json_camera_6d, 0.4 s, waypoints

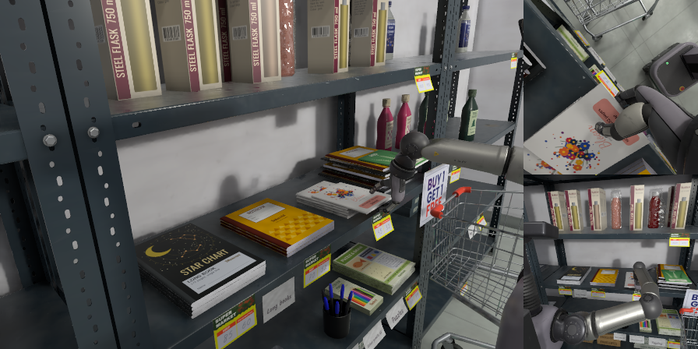R 330 67 1054, -58 31 75, 40 91 -7, 26, tips 12 20 104, 17 58 105, 3 60 105, -11 60 102. Base. Camera 459, -5 -95 -32
{"arm": {"position": [0.330, 0.067, 1.054], "rotation": [0.708, -0.259, 0.657, 0.399, 0.914, -0.070], "gripper": 0.026, "thumb": [0.012, 0.020, 0.104], "index": [0.017, 0.058, 0.105], "middle": [0.003, 0.060, 0.105], "ring": [-0.011, 0.060, 0.102]}, "base": [0.000, 0.000, 0.000]}

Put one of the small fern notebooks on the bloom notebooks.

{"arm": {"position": [0.352, 0.074, 1.033], "rotation": [0.708, -0.261, 0.656, 0.413, 0.907, -0.085], "gripper": 0.026, "thumb": [0.012, 0.021, 0.105], "index": [0.017, 0.059, 0.105], "middle": [0.003, 0.059, 0.104], "ring": [-0.011, 0.060, 0.102]}, "base": [0.000, 0.000, 0.000]}
